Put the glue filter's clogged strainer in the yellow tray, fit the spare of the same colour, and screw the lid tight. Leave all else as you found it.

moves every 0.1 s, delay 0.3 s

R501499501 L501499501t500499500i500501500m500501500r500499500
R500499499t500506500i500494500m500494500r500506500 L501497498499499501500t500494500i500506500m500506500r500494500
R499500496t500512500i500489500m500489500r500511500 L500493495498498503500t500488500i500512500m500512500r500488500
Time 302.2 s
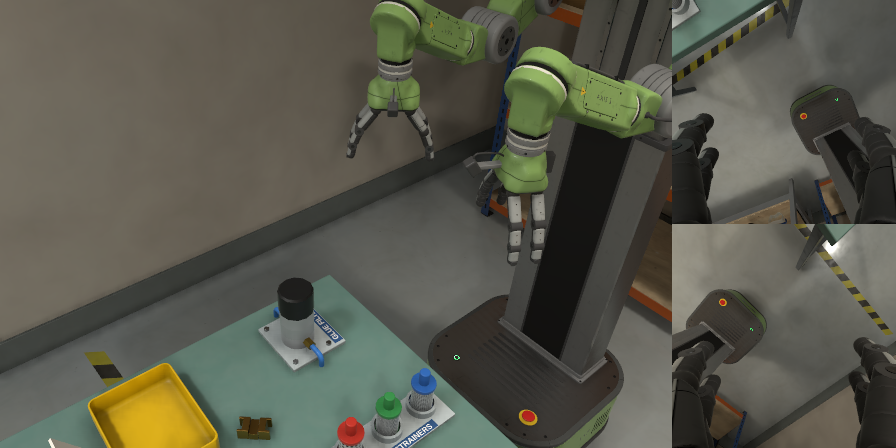C538 R525658508500600500400500507126t518426647i518574647m482574647r482426647e575623560 L568659451499600501485499599126t518574647i518426647m482426647r482574647e633621486

R498500494t500511500i500489500m500489500r500511500e497500497 L499488491496497505500t500489500i500511500m500511500r500489500e500506499
R497500493500501500500t500509499i500490499m500490499r500510499 L499485488495496506500t500491500i500511500m500511500r500489500
R497499492t500506500i500496500m500496500r500504500 L498483485494494508500t500494500i500511500m500511500r500489500
R497499491500501500500i500497500m500497500r500503500 L497480482493493511500t500495500i500511500m500511500r500489500
R496500490500501501500t500504502i500484501m500484501r500516501 L497481480492492512500t500495500i500511500m500511500r500489500
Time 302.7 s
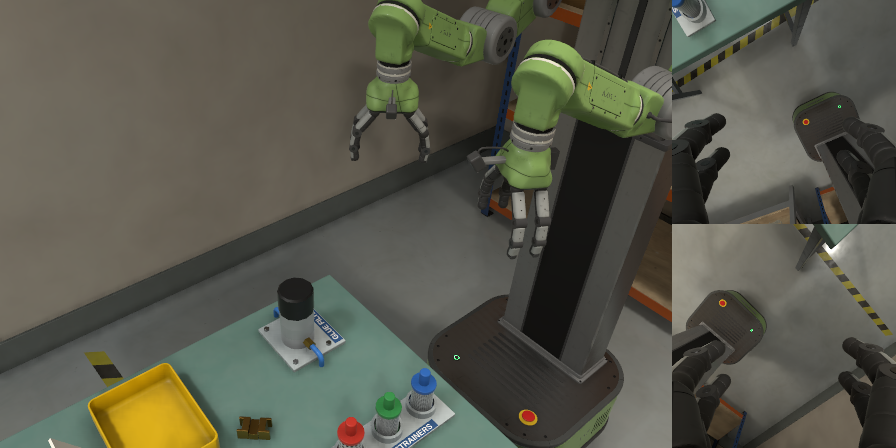C538 R524658506500600500400500507108t518438647i518562647m482562647r482438647e574623559 L568655448494600497482502598107t518562647i518438647m482438647r482562647e633622486

R496501488500501501500t500497500i500498500m500498500r500502500 L497481479491491514500t500493500i500511500m500511500r500489500
R496501487500501500500t500499500i500498500m500498500r500502500 L497484479491491515500t500492500i500511500m500511500r500489500
R495501486499502500500t500500499i500507499m500507499r500493499 L497486479491491515500t500492500i500511500m500511500r500489500
R495502487 L498490480492491515500t500491500i500505500m500505500r500495500
R495502487 L498492482492492516500t500491500i500505500m500505500r500495500
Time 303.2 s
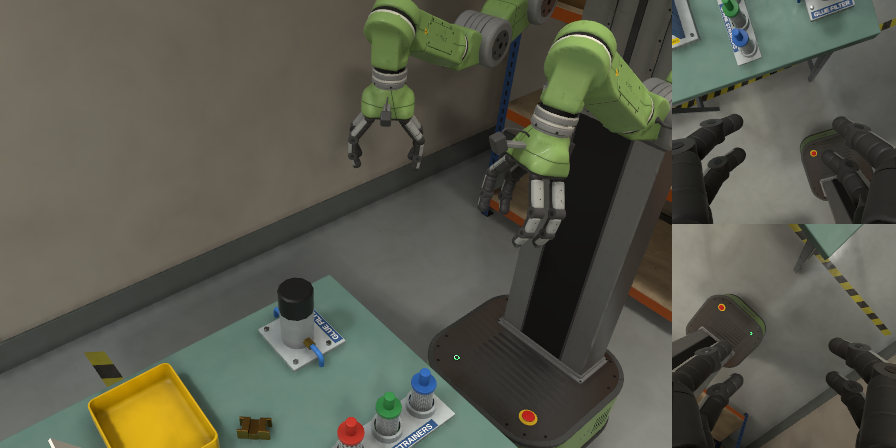C538 R522658500500600500400500509094t518442648i518552647m482552647r482448647e571623554 L565646437474595481466510594080t518552647i518455647m482455647r482545647e635627485

R496502488500501500500 L499494483493492517500t500492500
R497502489 L500496484493492517500t500497499i500508499m500508499r500492499
R498502491 L500498485493493517500t500485497i500525494m500525494r500475494
R498502492500501501500 L499499485493493517500t500497500i500503500m500503500r500497500
R498501493 L501499488494493517500i500492501m500492501r500508501
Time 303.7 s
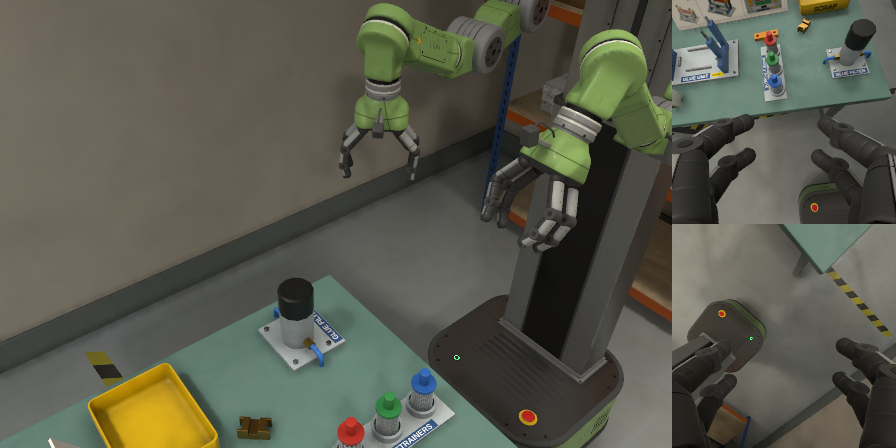C538 R519660493500600500401500511097t518443647i518557647m482557647r482443647e567624548 L563641426453581464449509586058t518538647i518465647m482465647r482536647e640636487

R499501494499501500500 L504500492495494517500
R499501497 L505500497496496513500
R500500499
L501499501
hold
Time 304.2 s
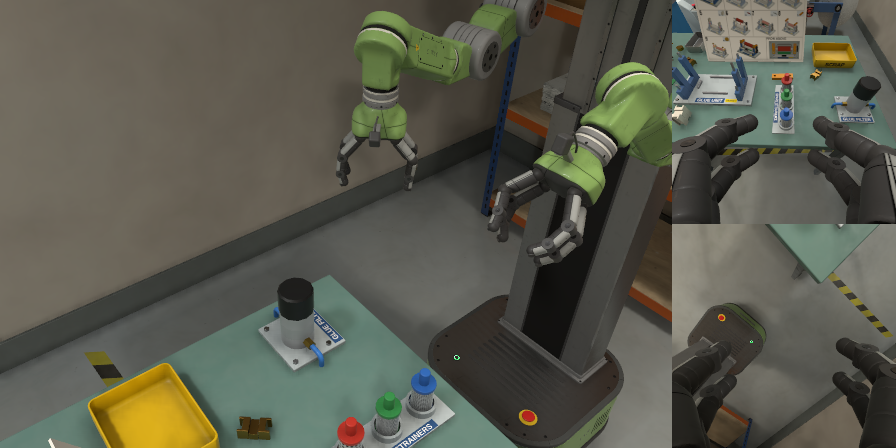C538 R518661489500600500401500513097t518443647i518557647m482557647r482443647e564624545 L563641419438560450438501578052t518535647i518467646m482467646r482533646e649644495

hold
hold
R501499502
L501499502
R501499502
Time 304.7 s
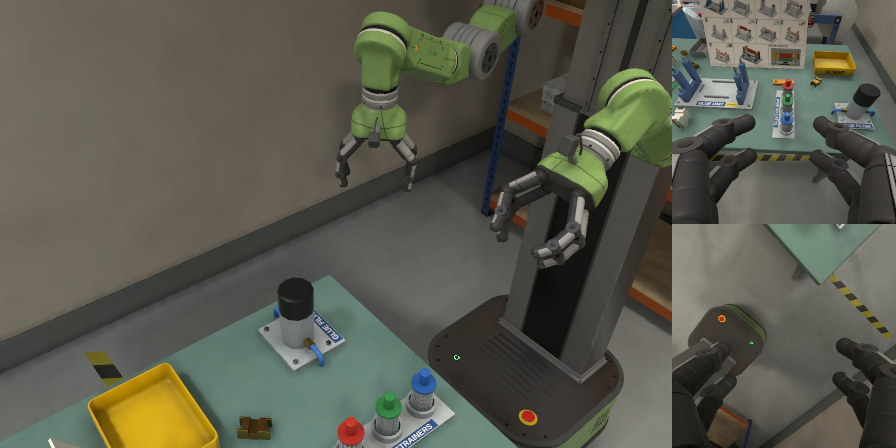C538 R518661488500600500401500513097t518443647i518557647m482557647r482443647e564625544 L564640419436558449437500578053t518535647i518465646m482465646r482535646e651645497

hold
L501499501
hold
B501500500
B506501501
B515502503
B525503506
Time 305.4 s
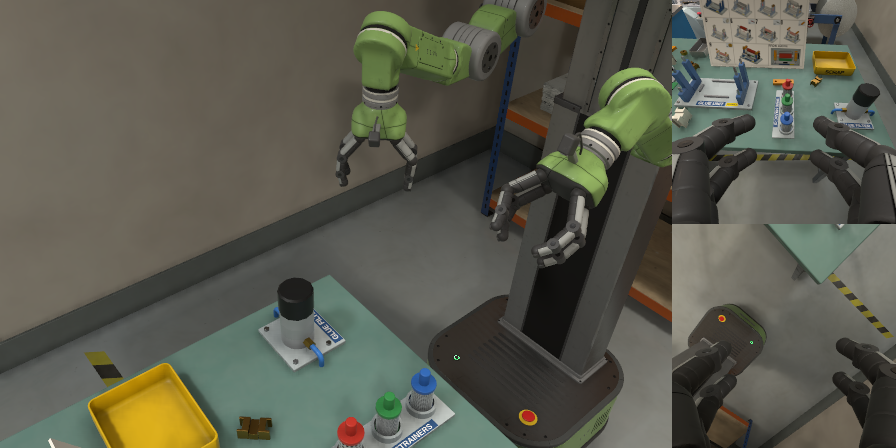C538 R518661489500600500401500513097t518443647i518557647m482557647r482443647e564625544 L564640419436558449437500578053t518535647i518465646m482465646r482535646e651645497

B534505508
B542506510
B549507511
B553507512
B555508512
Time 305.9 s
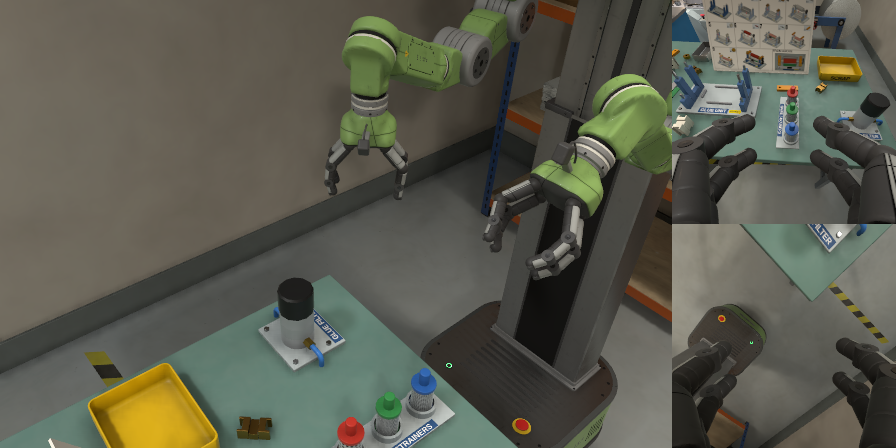C538 R511660479500600499401500511097t518443647i518557647m482557647r482443647e558625537 L559640410437557447436500577053t518535647i518465646m482465646r482535646e645645490

B555508512
B554507512
B551507511
B544506510
B538505508
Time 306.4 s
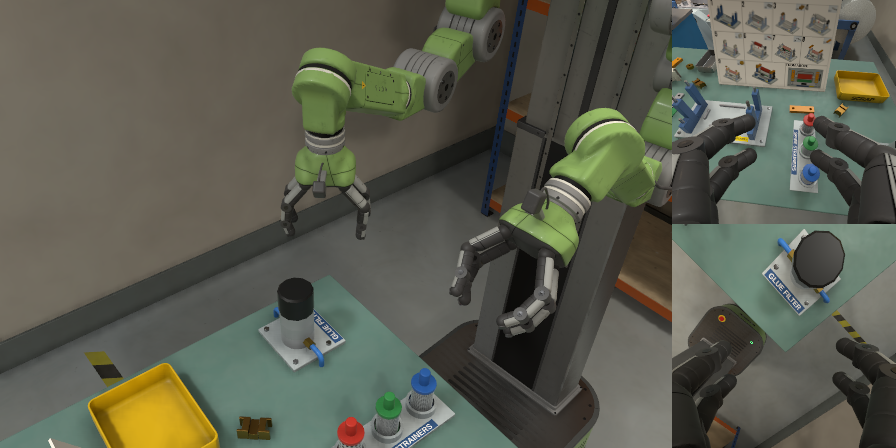C538 R494661452500600500400500507097t518443647i518557647m482557647r482443647e539625513 L544640385440558445433500574053t518535647i518465646m482465646r482535646e628645470

B529504507
B520503505
B510501502
hold
hold
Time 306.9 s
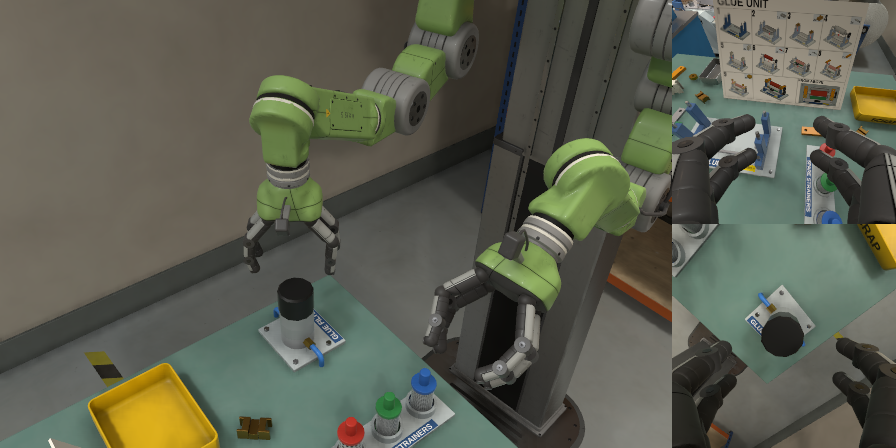C538 R483661432500600500400500503097t518443647i518557647m482557647r482443647e525625494 L535641367442558443430500572053t518535647i518465646m482465646r482535646e616645454

hold
hold
hold
hold
hold
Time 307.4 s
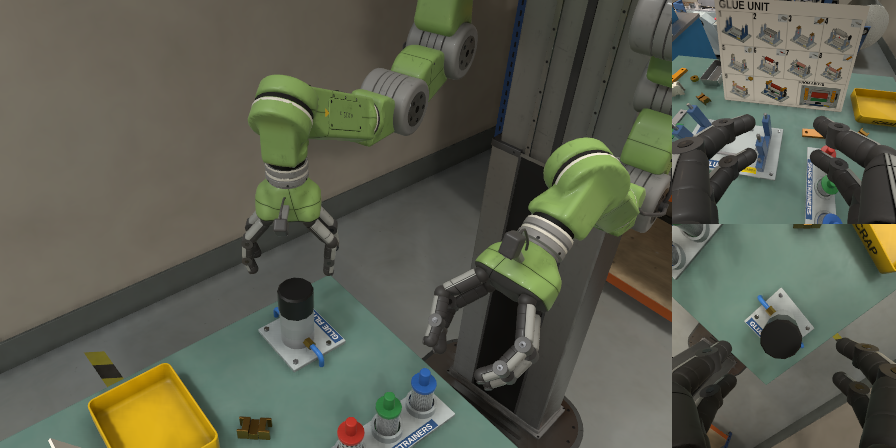C538 R483660432500600499400500503097t518443647i518557647m482557647r482443647e523625492 L535640367441557443430500572053t518535647i518465646m482465646r482535646e614645452

hold
hold
R503507501500501500500t500506500i500496500m500496500r500504500
R503516500500503500500t500511500i500490500m500490500r500510500
R504522499500503500500t500512500i500488500m500488500r500512500
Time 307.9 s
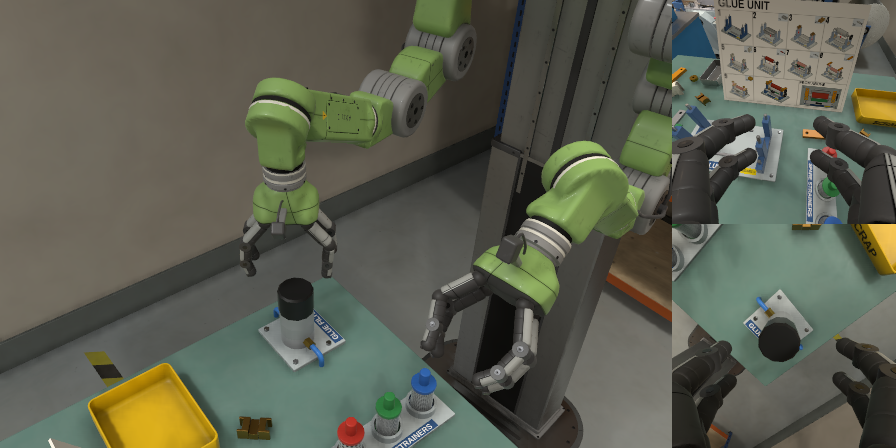C538 R482661431500600500400500503097t518443647i518557647m482557647r482443647e523625491 L535640366441558443430500572053t518535647i518465646m482465646r482535646e614645452

R504523499500503500500i500488500m500488500r500512500
R503523500i500488500m500488500r500512500
R501521501t500503500i500488500m500488500r500512500
R501517501t500505500i500488500m500488500r500512500
R501512501t500507500i500488500m500488500r500512500
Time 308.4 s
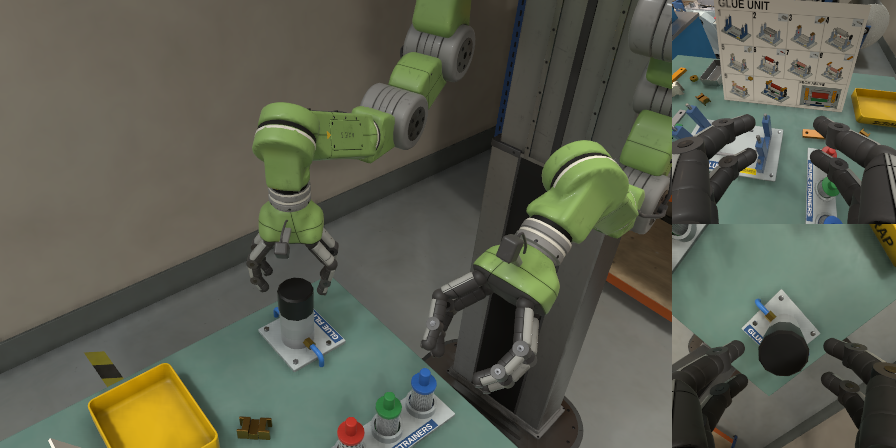C538 R483670431500600500400500508071t518456647i518544647m482544647r482456647e524631492 L535640366442558443430500572053t518535647i518465646m482465646r482535646e614645452

R501506501t500511500i500495500m500495500r500505500
Rt500512500i500499500m500495500r500505500
Rt500502499i500494499m500494499r500506499
Rt500511496i500476492m500476492r500524492
Rt500525490i500458481m500459481r500540481
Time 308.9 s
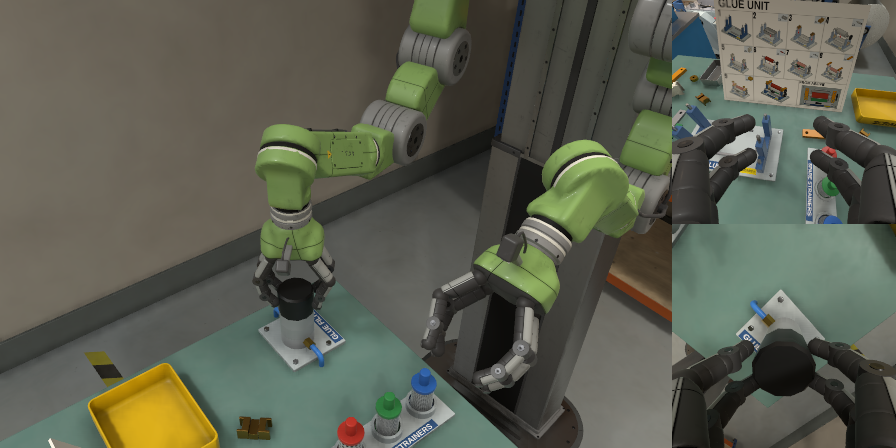C538 R484677431500600500400500508048t518467647i518530647m482530647r482470647e524639492 L535640367441558443430500572053t518535647i518465646m482465646r482535646e614645452

R501500501500497500500t500532486i500450472m500452472r500549472
R501499501500483500500i500452473m500453473
R501499500500466500500t499530488i500453474m500455475r500548473 L501499501
R502499500500451500500t499529488i500453475m500456476r500548474
R502499501500442500500t499528489i500454476r500547475
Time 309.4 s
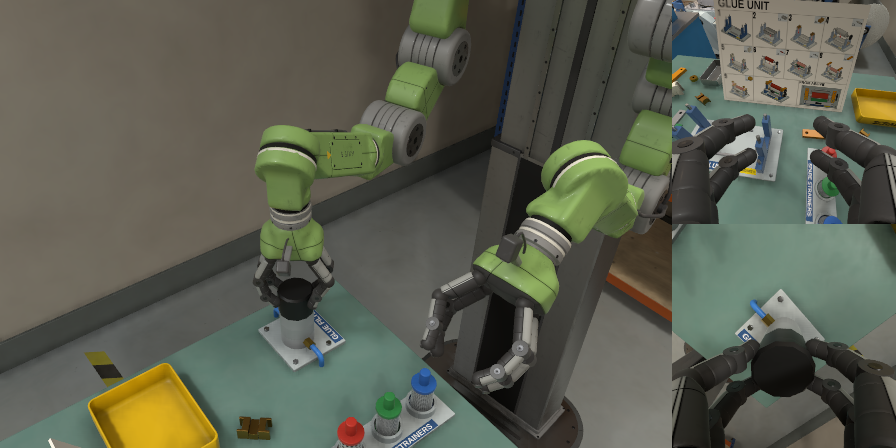C538 R483677431500600500400500504040t519471645i518527645m482525645r482473646e524639492 L534640367442558443430500572053t518535647i518465646m482465646r482535646e614645452

R502499501500438500500r500546475
R502499501500438500500i500455477m500457477
R502499501500438500500
R502499502500438500500t499527490r500545476
R502499502500438500500
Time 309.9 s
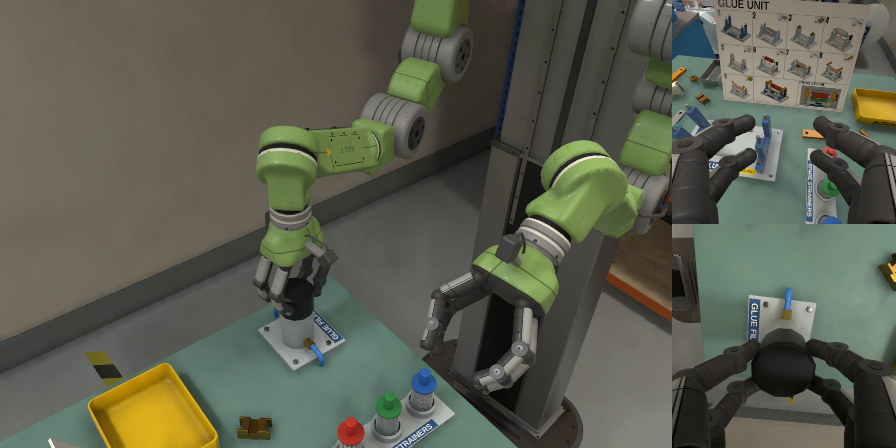C538 R483677431500600500438500422040t519472645i518528646m482526645r482473646e525636492 L534640366442558443430500572053t518535647i518465646m482465646r482535646e614645452

R502499502500438500500
R502499502500439500500
R502499503500439500500
R502499503500438500500
R501499503500439500500e501487502 Le499501499
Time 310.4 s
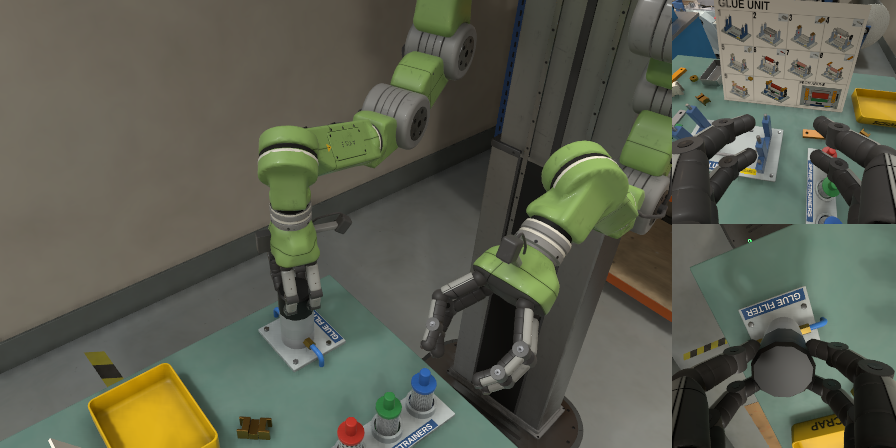C538 R483677430500600500543500410040t519471645i518528646m482526645r482473646e525632493 L534640366442558443430500572053t518535647i518465646m482465646r482535646e614645452

R501499503500439500500t499526490m501458478r501545477
R501499503500438501500
R500499503500438501500
R500499503500438500500
R500499503500439500500t499527490i501455477m501457478r501545476
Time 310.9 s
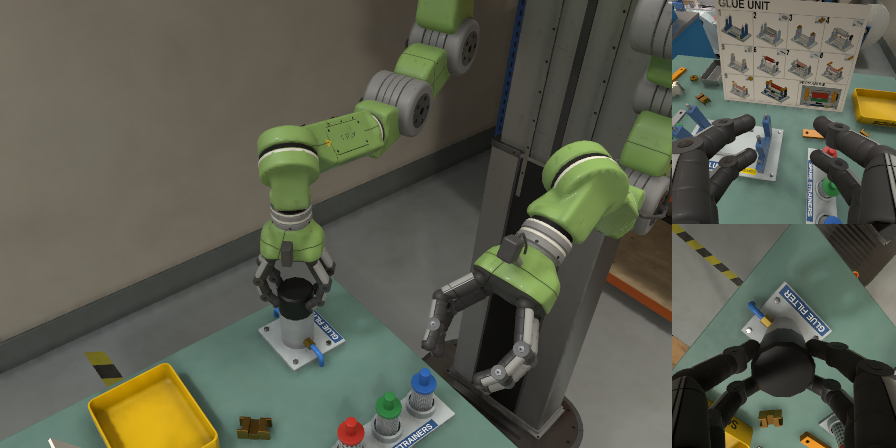C538 R484677430500600500600500498040t519471645i518527646m482526645r482473646e526627494 L535640366442558443430500572053t518535647i518465646m482465646r482535646e614645452

R500499503500439501500
R499499502500439501500
R499499502500438500500
R499499502500439500500e499499499
R499499501500439501500e499504499 Le500499500
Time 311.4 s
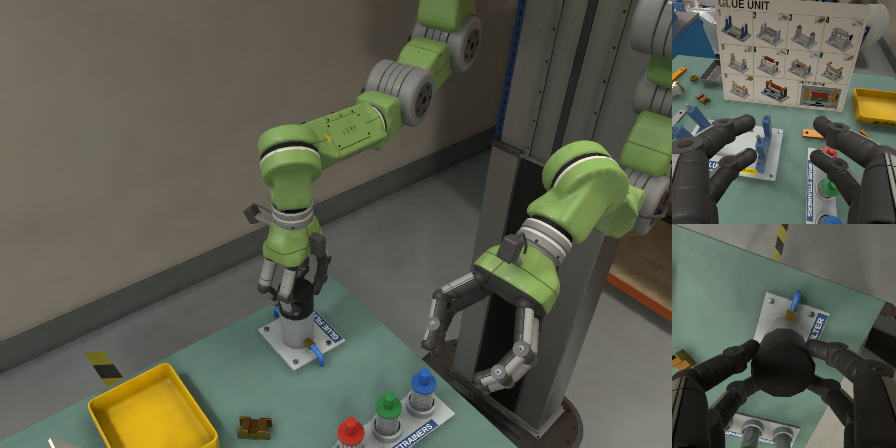C538 R484677431500600500545500589040t519471645i518527645m482525645r482473646e526622495 L535640366441558443430500572053t518535647i518465646m482465646r482535646e614645452

R500499501500439501500i501456477m501458478r501545476
R500500501500438500500e500498500
R500500501500438500500e499500500
R500499501500440500500
R501499500500445500500
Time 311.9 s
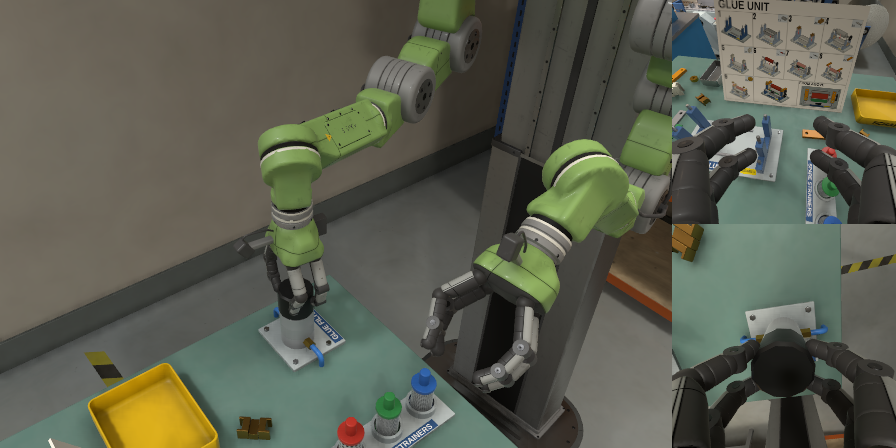C538 R484677431500600500440500580040t519471645i518527646m482525645r482473646e526621495 L534640367441558443430500572053t518535647i518465646m482465646r482535646e614644452

R501500500500454500500e500501500 Le500499500
R501500501500472500500t499526490i501456477m501458478r501545476
R501500501500489500500i501456477m501458478r501545476
Ri501456477m501458478r501545476
Ri501456477m501458478r501545476
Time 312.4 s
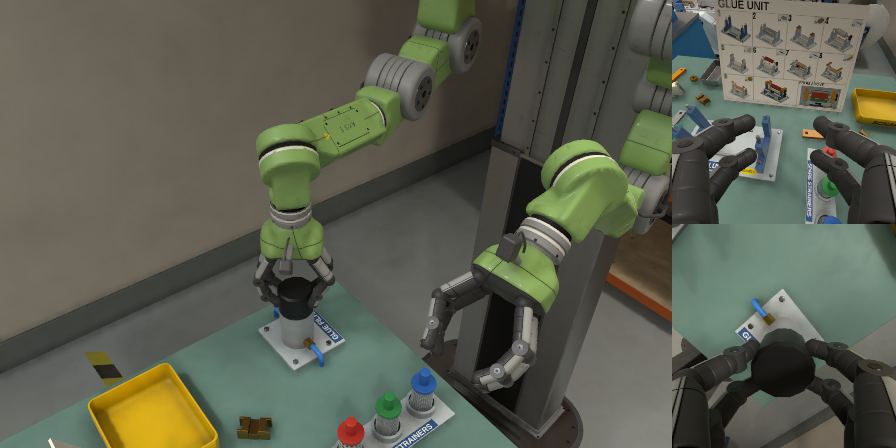C538 R483677431500600500400500497040t519471645i518527645m482525645r482473646e526619495 L534640367442558443430500572053t518535647i518465646m482465646r482535646e614645452

Rt499520493i501465485m501466485r501536484
R502499500t500507499i500487497m500488497r500513497
R502498500t500499500i500500501m500500501r500500501
Rt500499500i500501500m500501500r500499500
Rt500498500i500501500m500501500r500499500
R501499501i500501499m500501499r500498499
R501499501500503500500t500497500i500502500m500501500r500497500
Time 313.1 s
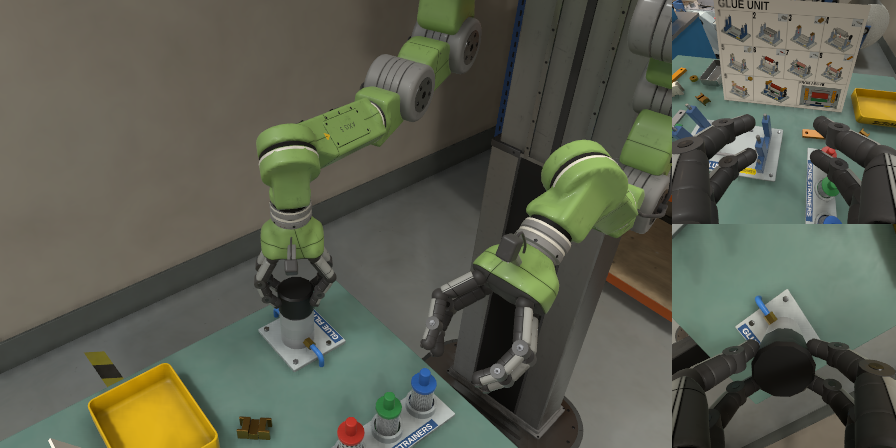C538 R483677431500600500400500493043t519470646i518529646m482527646r482472646e526620495 L534640367442558443430500572053t518535647i518465646m482465646r482535646e614644452

R501499501500517500500t500498500m500501500
R500499500500534500500t500500499i500501500m500501500
R500499501500549500500t500501500i500500499m500500499
R500499501500557500500
R501499501499561500500i500501500m500502500r500498500
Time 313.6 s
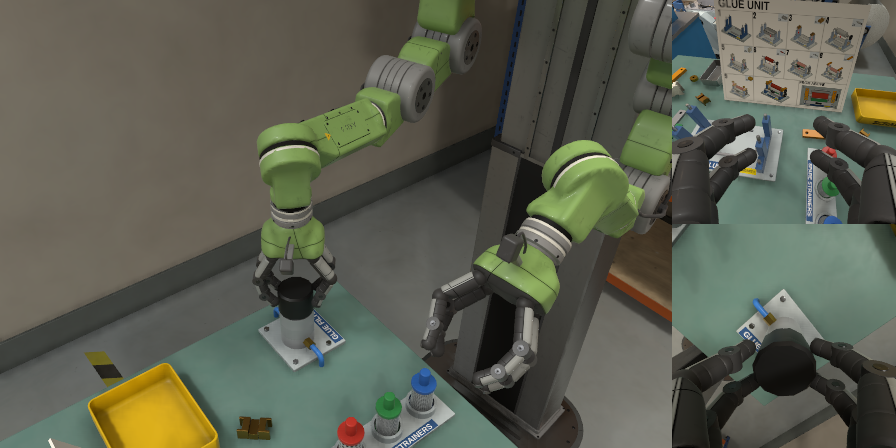C538 R484676431500600500400500509050t519467645i518533646m482531646r482468646e526620495 L535640366442558443430500572053t518535647i518465646m482465646r482535646e614644452

R501499501500561501500t500499501i500502501m500503501
R501499501500561500500m500503501r500498500
R500499500500561500500
R500499501500562500500t499499500i500501500r500499500
R501500501500561500500m500501500
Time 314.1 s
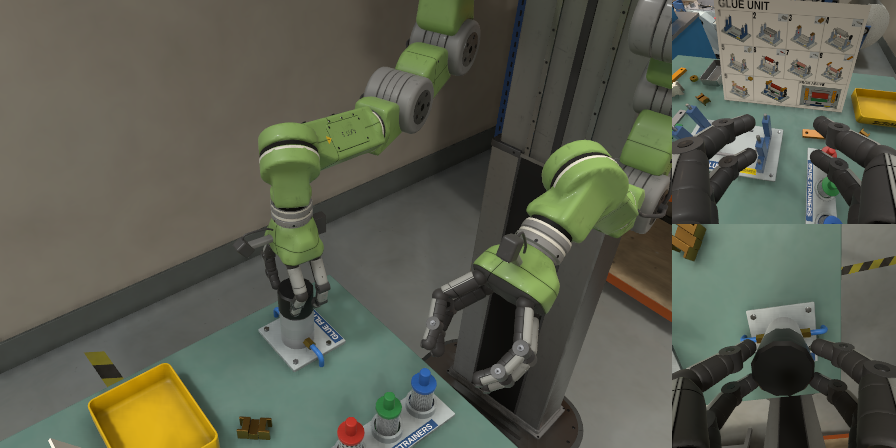C538 R484676431500600500458500591051t519467646i518534646m482533646r482467646e526625495 L535640367441558443430500572053t518535647i518465646m482465646r482535646e614644452

R501500501500561500500t499499500
R501500501500561500500m500501500
R500499501500561500500
R500499501500561500500
R500499501500561500500
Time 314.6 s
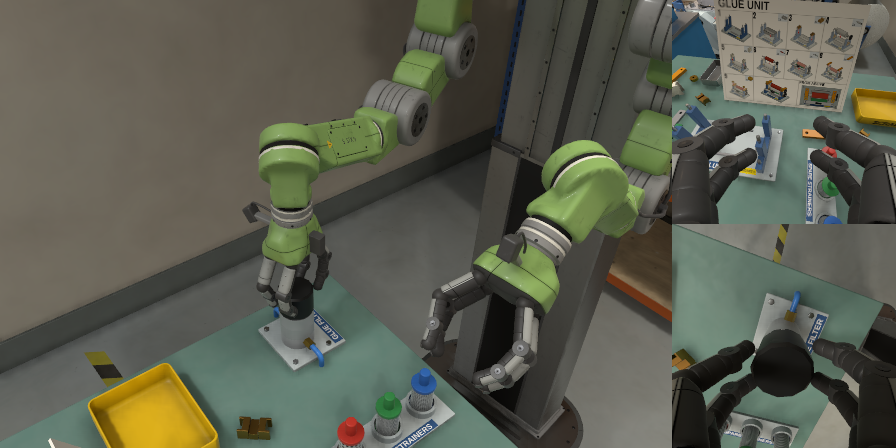C538 R484676431500600500563500578053t518466646i518535646m482534647r482466646e525631494 L535640367441558443430500572053t518535647i518465646m482465646r482535646e614644452

R501500501500561500500
R501500500500561500500
R500500501500561500500e499504498
R500499501500561500500e500500499
R501499501499561500500e500499500
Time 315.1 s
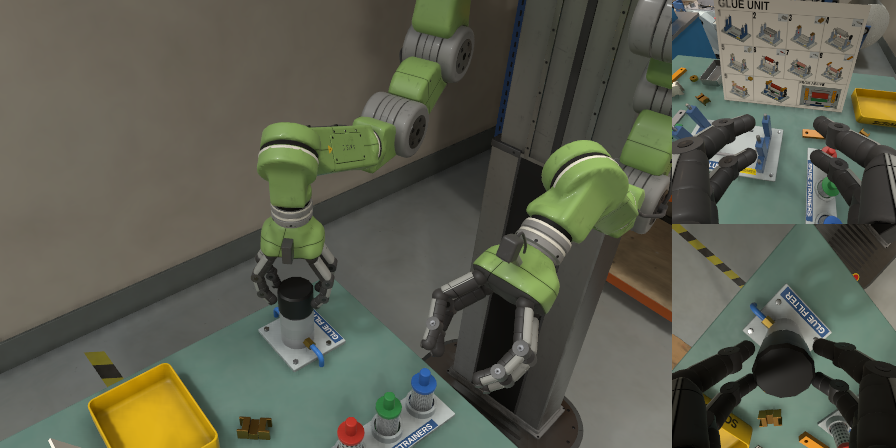C538 R484676431500600500597500478053t518466646i518535646m482534647r482466646e525636492 L535640367441558443430500572053t518535647i518465646m482465646r482535646e614644452

R501499501499561500500e500500500
R500499501500561500500e499499500
R500500501500561500500e499499499
R500500501500561500500
R501500501499561500500e499502499
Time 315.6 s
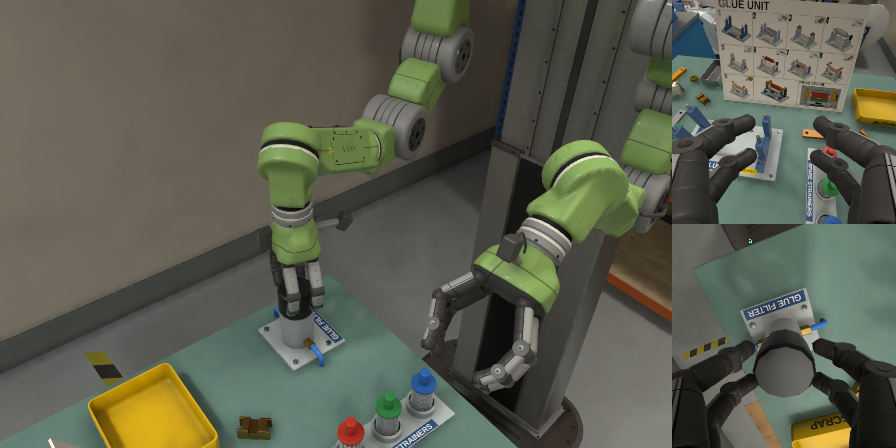C538 R484676431500600500523500403053t518466646i518535646m482535647r482466646e525637492 L535640367441558443430500572053t518535647i518465646m482465646r482535646e614644452

R501499501499562500500e499500500
R501499501499562500500
R501499501500560500500
R500499501500555500500
R500499500500546500500
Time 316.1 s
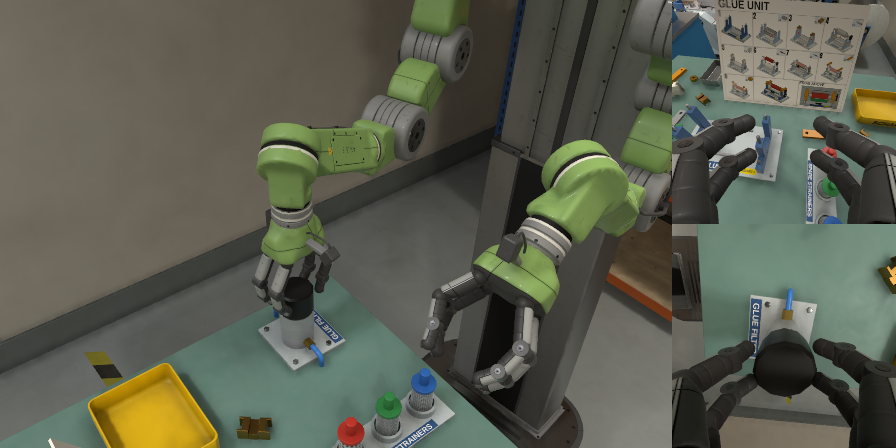C538 R484676431500600500423500436053t518466646i518535646m482535647r482466646e525637492 L535640366441558443430500572053t518535647i518465646m482465646r482535646e614644452

R500500501500528500500
hold
hold
R501499501499500500500
hold
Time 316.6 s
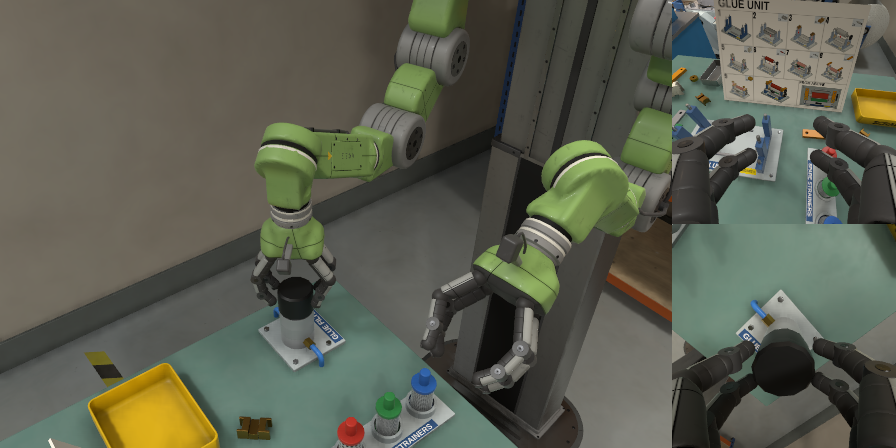C538 R483676431500600500400500508053t518466646i518535646m482535647r482466646e524640491 L534640366442558443430500572053t518535647i518465646m482465646r482535646e614644452

R501499501500500500500
hold
hold
R500501500t500502500i500497500m500497500r500502500
R500502500t500504500i500495500m500495500r500505500
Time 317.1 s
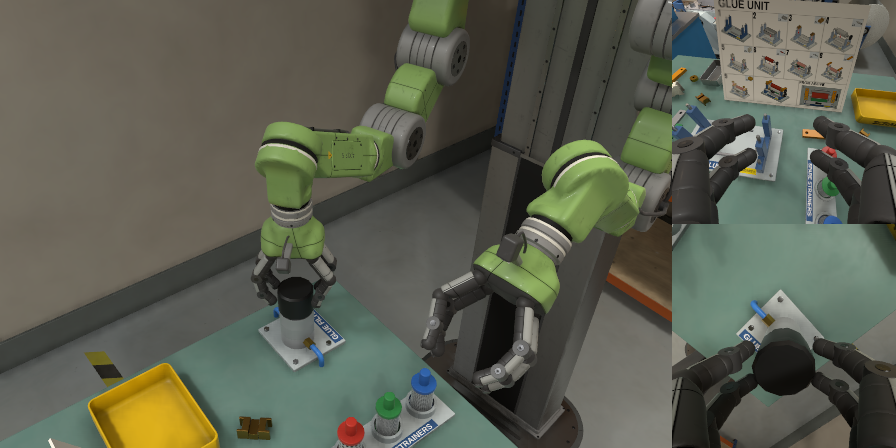C538 R484676431500600500400500508053t518466646i518535646m482535647r482466646e524641491 L535640367441558443430500572053t518535647i518465646m482465646r482535646e614644452

Rt500504500
R501500501500497500500t500504500i500495500m500495500r500505500
R501500501500483500500t500504500i500495500m500495500r500499500
R500499501500466500500t500505499i500491498m500491498r500508498
R500499501500451500500t500519494i500472490m500471490r500529490
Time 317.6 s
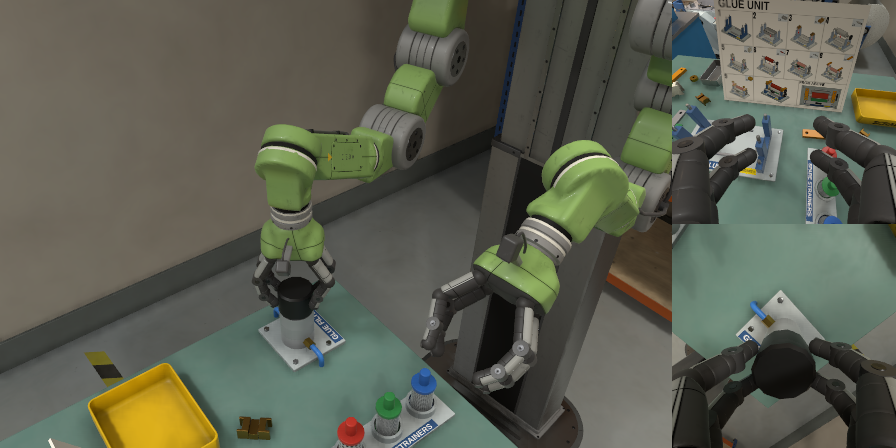C538 R484677431500600500400500508046t518469646i518531646m482531647r482469646e524641491 L535640367441558443430500572053t518535647i518465646m482465646r482535646e614644452

R501500501500443500500t500532487i500456478m500456478r500546478
R501499501500440500500t500535484i500453475m500453474r500548475
R501499501500439500500t499532486i500456477m500455476r500545477
R501499501500438500500t499529488i500458480m500458479r500541480
R501498501500438500500t499527489i500460482m500460481r500539482
